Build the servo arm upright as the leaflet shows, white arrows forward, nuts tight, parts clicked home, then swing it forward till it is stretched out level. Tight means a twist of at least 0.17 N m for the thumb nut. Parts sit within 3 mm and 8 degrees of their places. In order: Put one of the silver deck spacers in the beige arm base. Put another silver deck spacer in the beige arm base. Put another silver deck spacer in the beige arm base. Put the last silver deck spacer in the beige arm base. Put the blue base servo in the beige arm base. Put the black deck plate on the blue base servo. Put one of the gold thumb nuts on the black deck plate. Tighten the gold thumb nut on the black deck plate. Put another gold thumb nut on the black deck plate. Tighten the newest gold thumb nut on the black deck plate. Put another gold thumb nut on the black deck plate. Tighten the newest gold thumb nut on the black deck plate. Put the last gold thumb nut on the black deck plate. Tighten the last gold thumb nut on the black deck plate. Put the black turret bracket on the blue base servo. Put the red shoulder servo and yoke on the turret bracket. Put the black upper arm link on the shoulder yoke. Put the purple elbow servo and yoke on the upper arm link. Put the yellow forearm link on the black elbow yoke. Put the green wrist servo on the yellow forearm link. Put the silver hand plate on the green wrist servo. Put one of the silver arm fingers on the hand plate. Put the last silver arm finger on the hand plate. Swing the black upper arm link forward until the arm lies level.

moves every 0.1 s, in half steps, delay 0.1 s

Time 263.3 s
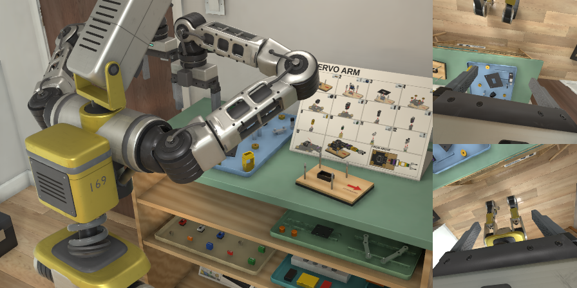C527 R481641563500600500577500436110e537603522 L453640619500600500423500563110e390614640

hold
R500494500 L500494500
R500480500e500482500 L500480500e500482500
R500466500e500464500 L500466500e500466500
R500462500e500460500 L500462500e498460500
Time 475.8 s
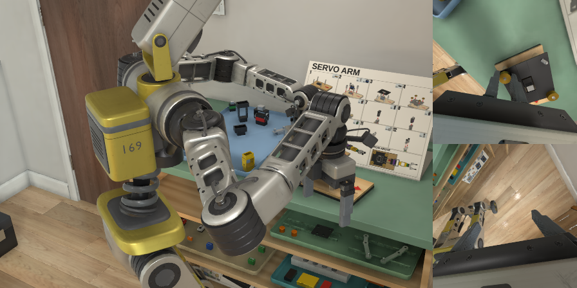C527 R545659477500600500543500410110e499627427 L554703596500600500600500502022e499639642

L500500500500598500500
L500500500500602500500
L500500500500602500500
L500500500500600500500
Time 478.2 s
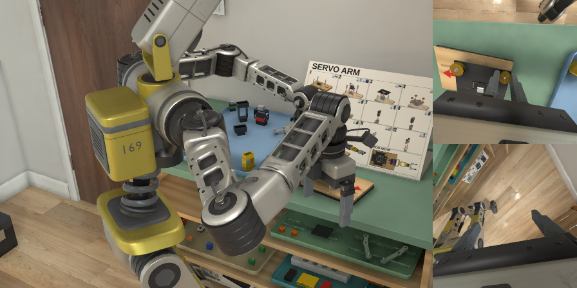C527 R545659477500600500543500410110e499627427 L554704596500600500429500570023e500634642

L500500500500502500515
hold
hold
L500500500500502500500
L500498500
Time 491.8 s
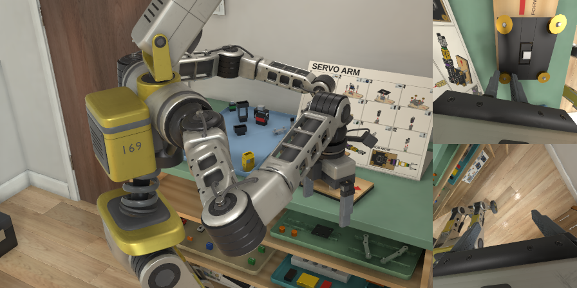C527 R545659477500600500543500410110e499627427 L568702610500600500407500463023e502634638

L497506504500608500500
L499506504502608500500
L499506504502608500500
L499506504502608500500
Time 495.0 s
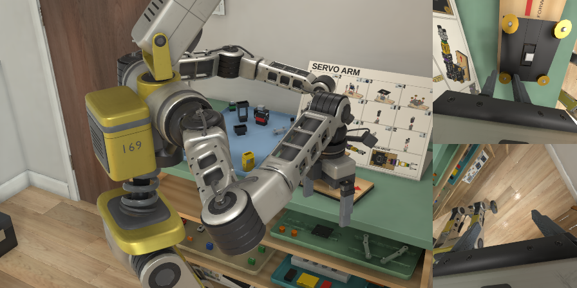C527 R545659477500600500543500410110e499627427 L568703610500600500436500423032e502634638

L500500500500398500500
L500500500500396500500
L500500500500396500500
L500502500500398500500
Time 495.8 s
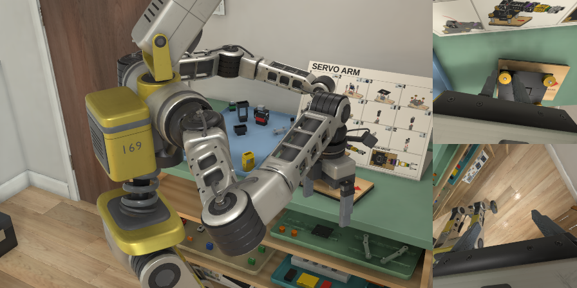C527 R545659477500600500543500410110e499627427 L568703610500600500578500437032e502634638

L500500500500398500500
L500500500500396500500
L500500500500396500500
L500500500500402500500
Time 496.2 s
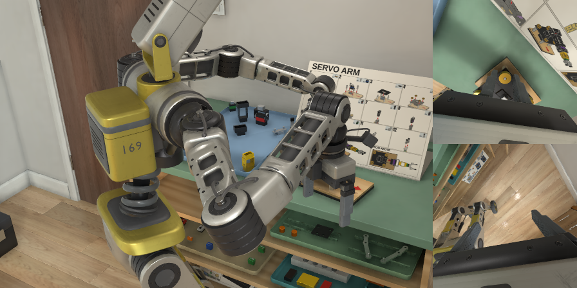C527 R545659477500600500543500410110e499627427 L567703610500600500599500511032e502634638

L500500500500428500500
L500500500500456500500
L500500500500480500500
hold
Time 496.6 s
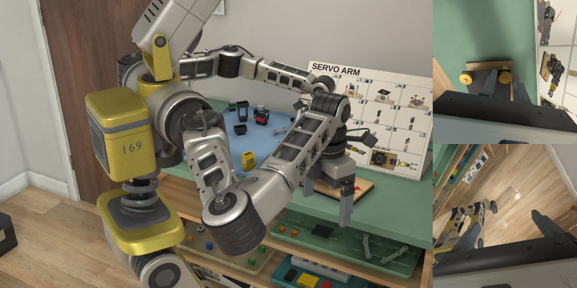C527 R545659477500600500543500410110e499627427 L567703610500600500583500555032e502634638

hold
L500500500500500500482
hold
hold
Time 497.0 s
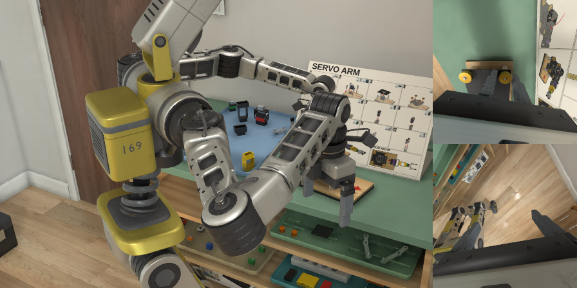C527 R545659477500600500543500410110e499627427 L567703610500600500583500556024e502634638

hold
L500500500500504500500
L500500500500526500500
L500500500500552500500
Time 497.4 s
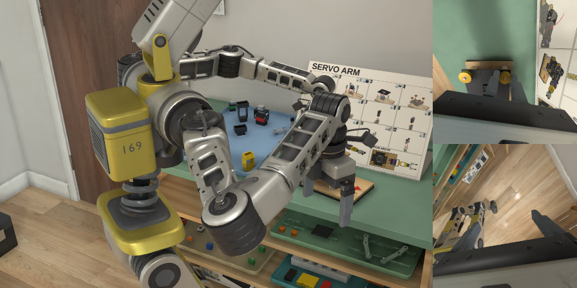C527 R545659477500600500543500410110e499627427 L568703610500600500585500553023e502634638

L500500500500576500500
L500500500500594500500
L500500500500602500500
L500500500500602500500
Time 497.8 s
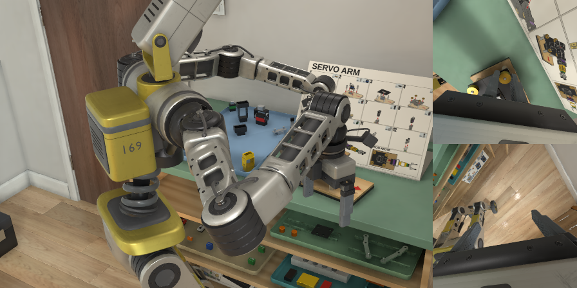C527 R545659477500600500543500410110e499627427 L568703610500600500600500493023e502634638

L500500500500602500500
L500500500500604500500
L500500500500604500500
L500500500500604500500
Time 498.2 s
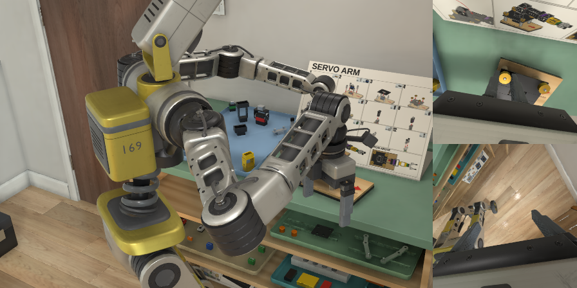C527 R545659477500600500543500410110e499627427 L567703610500600500565500424023e502634638

L500500500500604500500
L500500500500602500500
L500500500500602500500
L500500500500604500500
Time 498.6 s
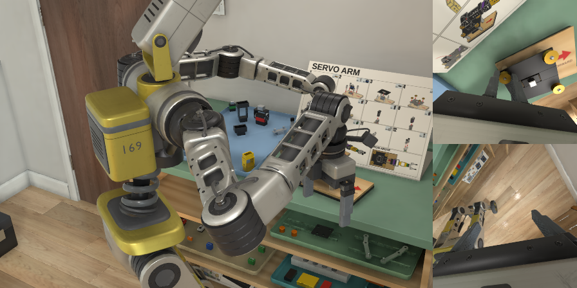C527 R545659477500600500543500410110e499627427 L567703610500600500492500400023e502634638

L500500500500604500500
L500500500500604500500
L500500500500604500500
L500500500500604500500
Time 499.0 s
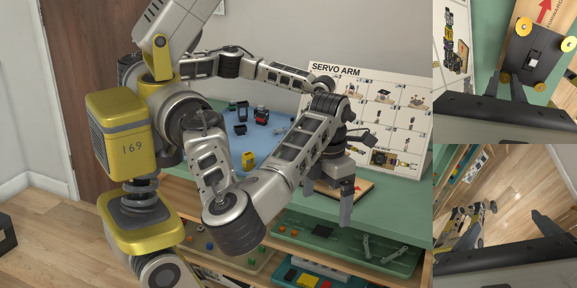C527 R545659477500600500543500410110e499627427 L567703610500600500423500436023e502634638

L500500500500604500500
L500500500500602500500
L500500500500602500500
L500500500500604500500
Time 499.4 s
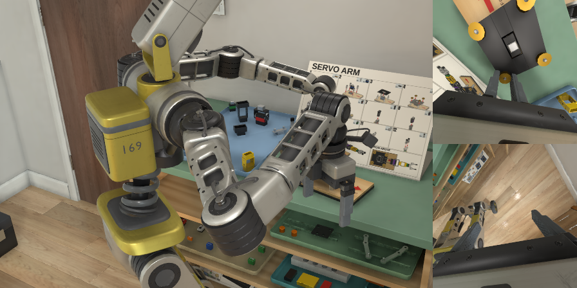C527 R545659477500600500543500410110e499627427 L567703610500600500400500509023e502635638

L500500500500604500500
L500500500500604500500
L500500500500604500500
L500500500500604500500
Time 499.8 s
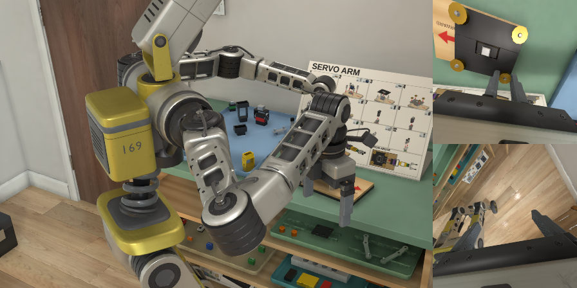C527 R545659477500600500543500410110e499627427 L568703610500600500437500578023e502635638

L500500500500602500500
L500500500500598500500
L500500500500574500500
L500500500500544500500
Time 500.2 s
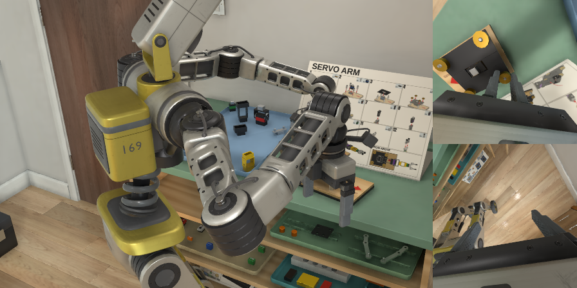C527 R545659477500600500543500410110e499627427 L568703610500600500507500600023e502634638

L500500500500520500500
L500500500500506500515
L500500500500500500508
hold
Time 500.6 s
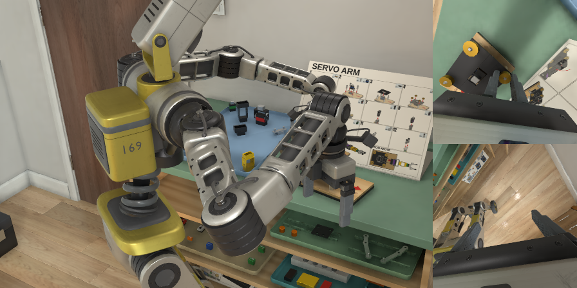C527 R545659477500600500543500410110e499627427 L568703610500600500521500598038e502634638

hold
L500500500500496500500
L500500500500474500500
L500500500500448500500
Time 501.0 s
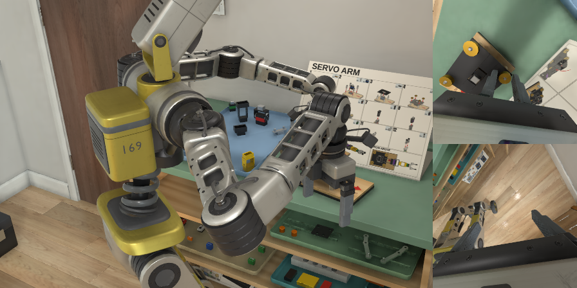C527 R545659477500600500543500410110e499627427 L568703610500600500519500598031e502634638

L500500500500424500500
L500500500500406500500
L500500500500398500500
L500500500500398500500
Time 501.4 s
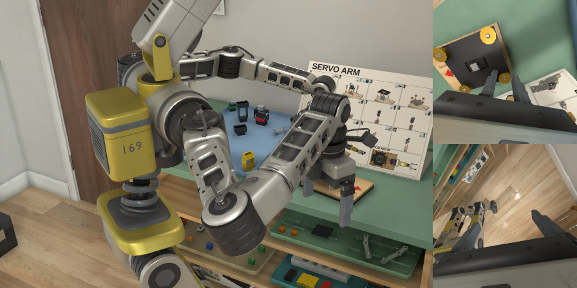C527 R545659477500600500543500410110e499627427 L568703610500600500456499590031e502635638

L500500500500398500500e500494500
L500500498500396500500
L500500500500396500500
L498500500500398500500
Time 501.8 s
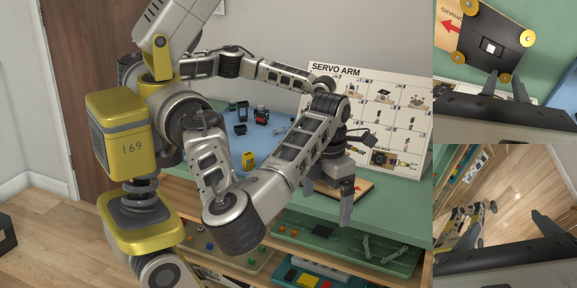C527 R545659477500600500543500410110e499627427 L568703610499600500405499532031e503634638

L500500500500398500500
L500500500500396498500
L500500500500396498500
L500500500500398500500
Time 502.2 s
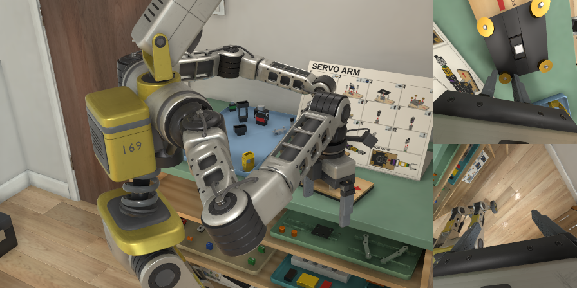C527 R545659477500600500543500410110e499627427 L567703610500600500411500455031e502634638

L500500500500398500500
L500500500500396500500
L500500500500396500500
L500500500500398500500
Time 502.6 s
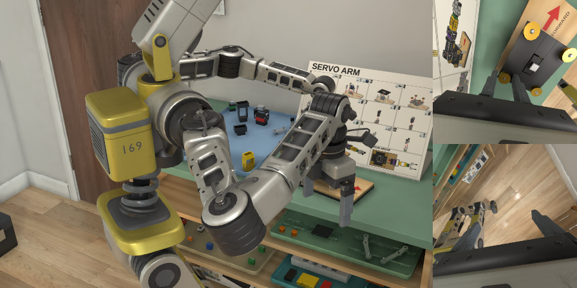C527 R545659477500600500543500410110e499627427 L567703610500600500470500405031e502634638

L500500500500398500500
L500500500500396500500
L500500502500396500500
L500500500500398500500
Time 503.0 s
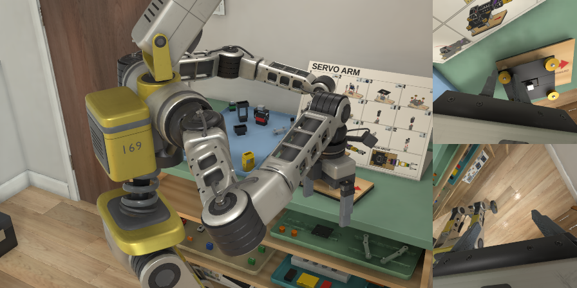C527 R545659477500600500543500410110e499627427 L568703610500600500546500411031e502635638

L500500500500398500500
L500500500500396500500e500494500
L500500500500396500500
L500500500500398500500
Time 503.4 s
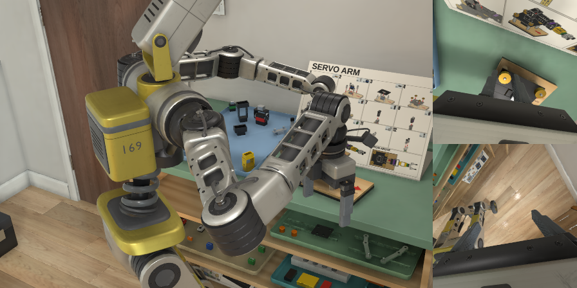C527 R545659477500600500543500410110e499627427 L567703610500600500596500471031e502634638

L500500500500398500500
L500500500500402500500
L500500500500426500500
L500500500500456500500
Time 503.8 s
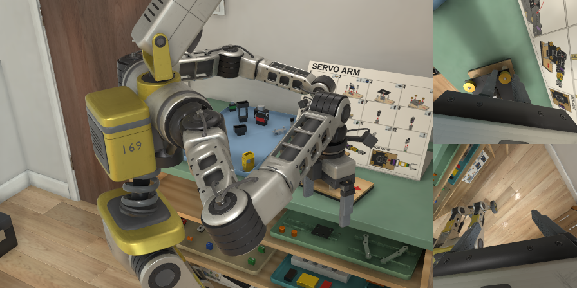C527 R545659477500600500543500410110e499627427 L567703610500600500590500543031e502634638

L500500500500480500500
hold
hold
L500500500500500500483
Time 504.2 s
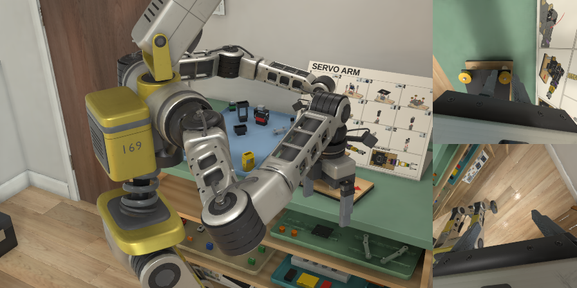C527 R545659477500600500543500410110e499627427 L567703610500600500583500555031e502634638

hold
hold
hold
L500500500500506500500
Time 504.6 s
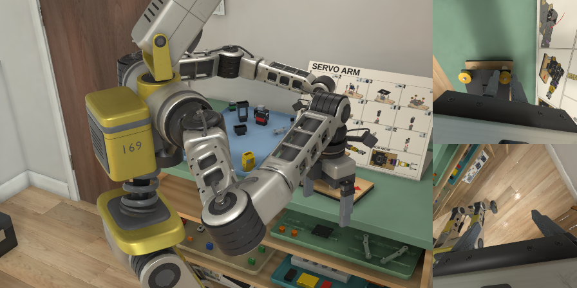C527 R545659477500600500543500410110e499627427 L568703610500600500583500555023e502634638

L500500500500526500500
L500500500500550500500
L500500500500576500500
L500500500500594500500
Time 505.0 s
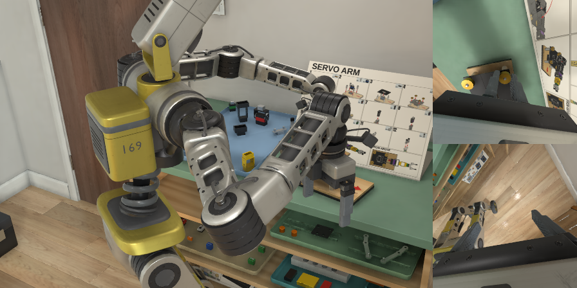C527 R545659477500600500543500410110e499627427 L568703610500600500598500522023e502634638

L500500500500602500500
L500500500500604500500
L500500500500602500500
L500500500500602500500
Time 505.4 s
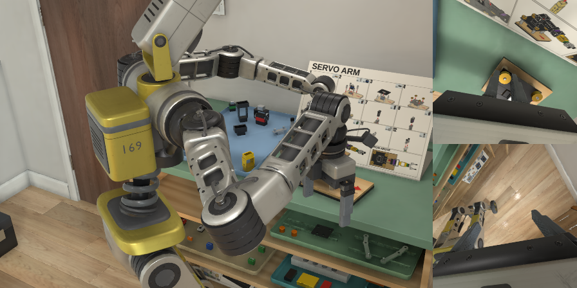C527 R545659477500600500543500410110e499627427 L567703610500600500584500446023e502634638

L500500500500604500500
L500500500500604500500
L500500500500602500500
L500500500500602500500
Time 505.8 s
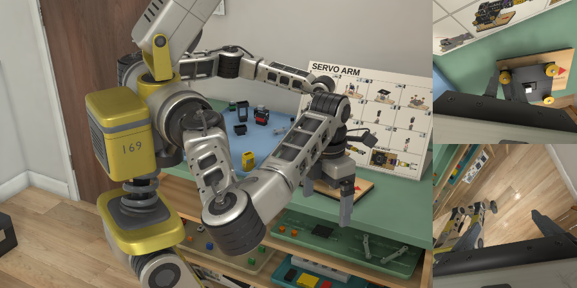C527 R545659477500600500543500410110e499627427 L567703610500600500531500405023e502635638

L500500500500604500500
L500500500500604500500
L500500500500604500500
L500500500500604500500
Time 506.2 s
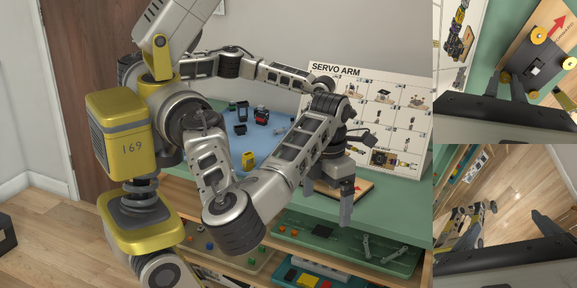C527 R545659477500600500543500410110e499627427 L567703610500600500445500416023e502635638

L500500500500602500500
L500500500500602500500
L500500500500604500500
L500500500500604500500
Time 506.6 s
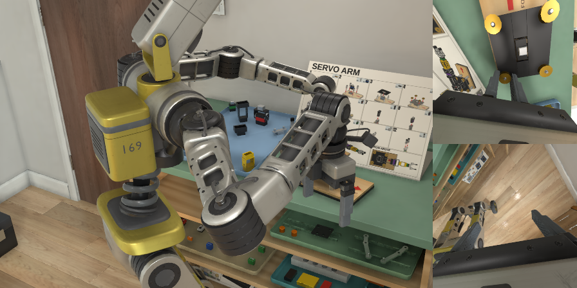C527 R545659477500600500543500410110e499627427 L567703610500600500404500470023e502635638

L500500500500604500500
L500500500500604500500
L500500500500602500500
L500500500500602500500
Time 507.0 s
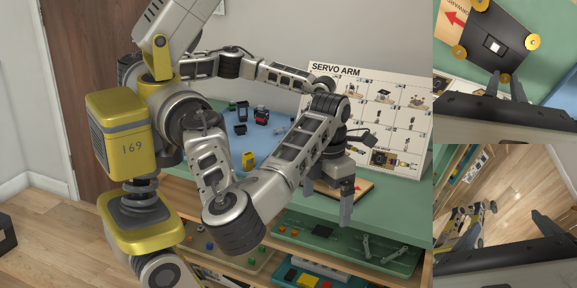C527 R545659477500600500543500410110e499627427 L568703610500600500417500556023e502635638

L500500500500604500500
L500500500500604500500
L500500500500602500500
L500500500500598500500
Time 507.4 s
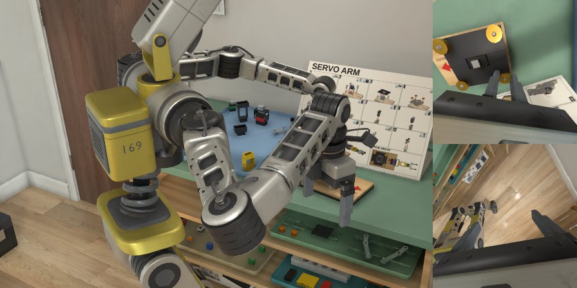C527 R545659477500600500543500410110e499627427 L568703610500600500481500598023e502635638

L500500500500574500500
L500500500500544500500
L500500500500520500500
L500500500500506500515
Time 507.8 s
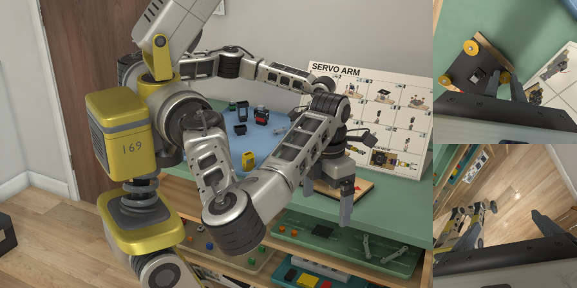C527 R545659477500600500543500410110e499627427 L568703610500600500520500598023e502635638

L500500500500500500508
hold
hold
L500500500500496500500
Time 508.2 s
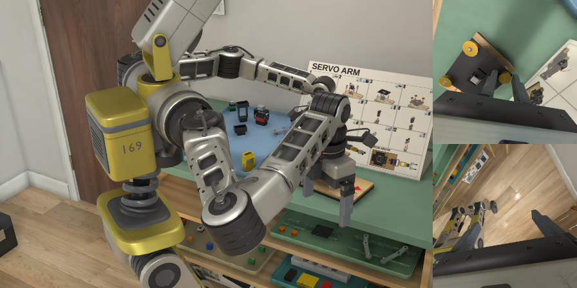C527 R545659477500600500543500410110e499627427 L568703610500600500520500598031e502635638

L500500500500474500500
L500500500500448500500
L500500500500424500500
L500500500500406500500
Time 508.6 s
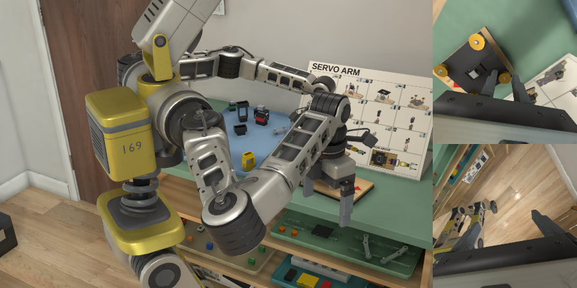C527 R545659477500600500543500410110e499627427 L568703610500600501484499599031e502635638

L500500500500400500500
L500500498500398500500
L500500498498396500500
L500500500498396500500e497494504
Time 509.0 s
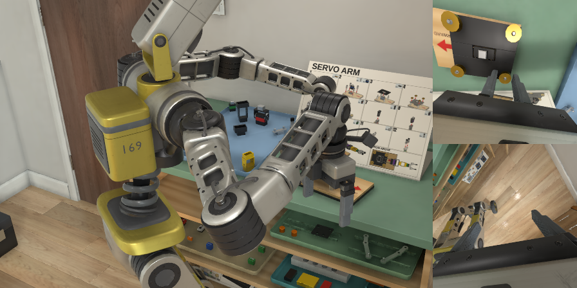C527 R545659477500600500543500410110e499627427 L568703610500600500419500558031e502635638

L498500502500398500500
L500500500502398500500
L500500500500396500500
L500500500500396500500
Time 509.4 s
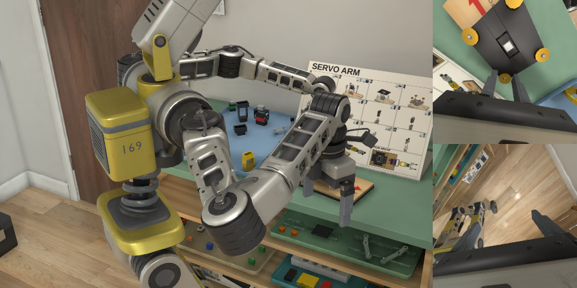C527 R545659477500600500543500410110e499627427 L567703610500600500401500483031e502634638

L500500500500398500500
L500500500500398500500
L500500500500396500500
L500500500500396500500
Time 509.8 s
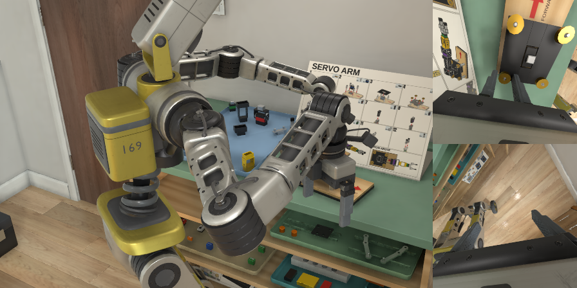C527 R545659477500600500543500410110e499627427 L567703610500600500443500418031e502634638

L500500500500398500500
L500500500500398500500
L500500500500396500500
L500500500500396500500
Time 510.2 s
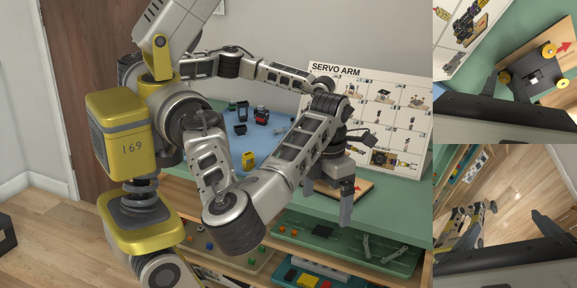C527 R545659477500600500543500410110e499627427 L567703610500600500518500402031e502635638

L500500500500398500500
L500500500500398500500
L500500500500396500500
L500500500500396500500
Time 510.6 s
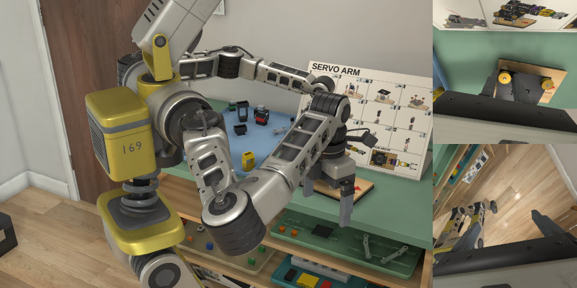C527 R545659477500600500543500410110e499627427 L568703610501600500583499444031e502635638

L500500500500398502500
L500500500500398502500
L500502500500396500500e500494500
L500502500500402500500
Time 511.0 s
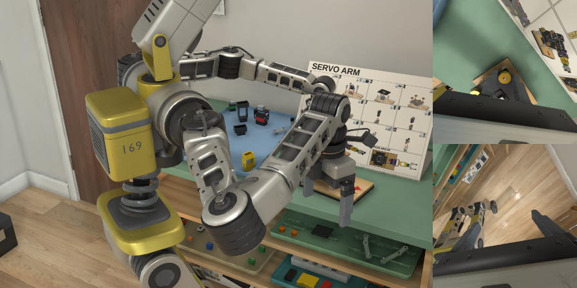C527 R545659477500600500543500410110e499627427 L568703610500600500598500520031e502635638

L500498502500428500500
L500498500500456500500
L500500500500480500500
L500500500500494500500
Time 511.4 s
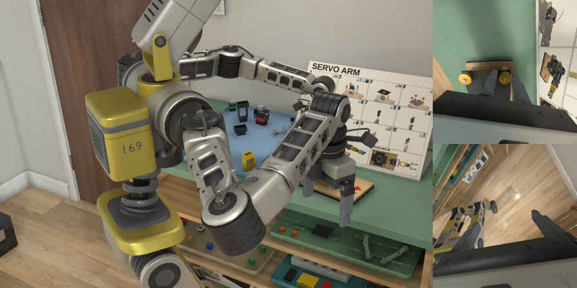C527 R545659477500600500543500410110e499627427 L567703610500600500584500555031e502634638

hold
hold
L500500500500500500483
hold
L500500500
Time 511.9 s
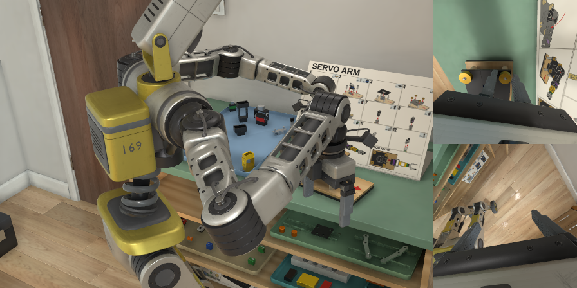C527 R545659477500600500543500410110e499627427 L567703610500600500583500555024e502634638

hold
L500500500500514500500
L500500500500538500500
L500500500500564500500
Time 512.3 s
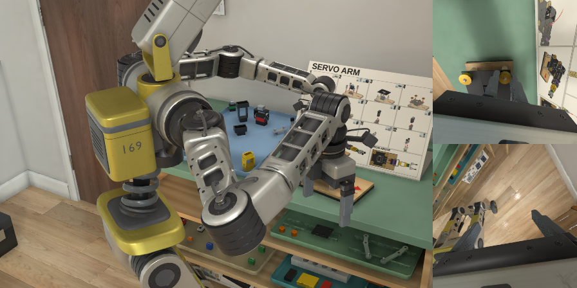C527 R545659477500600500543500410110e499627427 L567703610500600500590500544023e502634638

L500500500500588500500
L500500500500600500500
L500500500500602500500
L500500500500602500500
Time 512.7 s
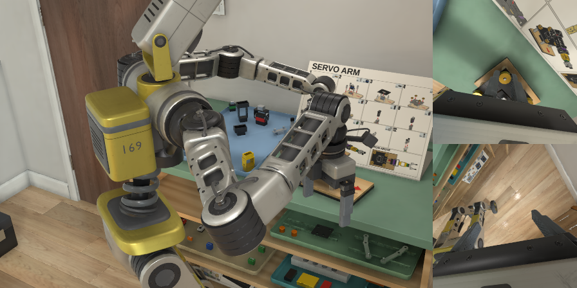C527 R545659477500600500543500410110e499627427 L567703610500600500596500473024e502634638

L500500500500602500500
L500500500500604500500
L500500500500604500500
L500500500500602500500
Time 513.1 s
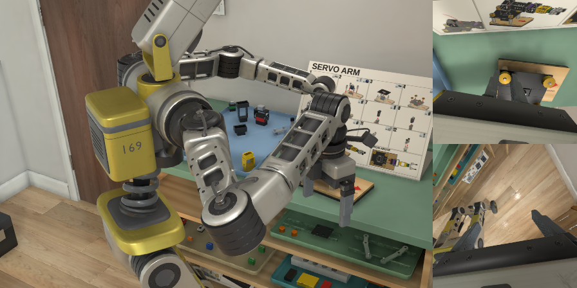C527 R545659477500600500543500410110e499627427 L567703610500600500549500413024e502634638

L500500500500602500500
L500500500500604500500
L500500500500604500500
L500500500500604500500
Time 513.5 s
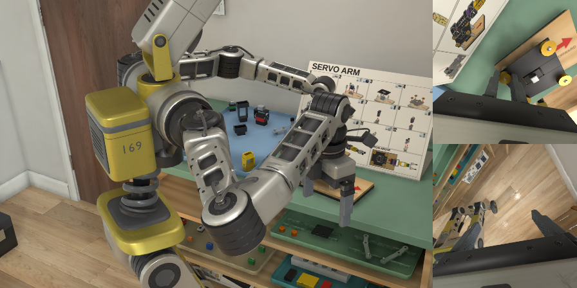C527 R545659477500600500543500410110e499627427 L567703610500600500472500404024e502635638

L500500500500604500500
L500500500500602500500
L500500500500602500500
L500500500500604500500
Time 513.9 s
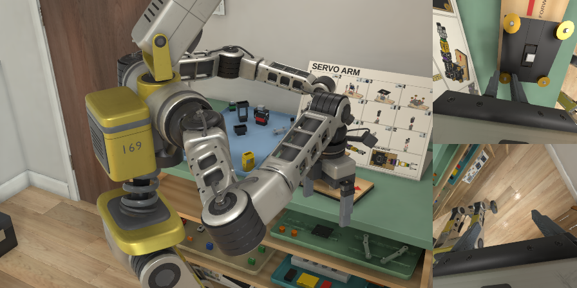C527 R545659477500600500543500410110e499627427 L567703610500600500412500452024e502635638

L500500500500604500500
L500500500500602500500
L500500500500602500500
L500500500500604500500
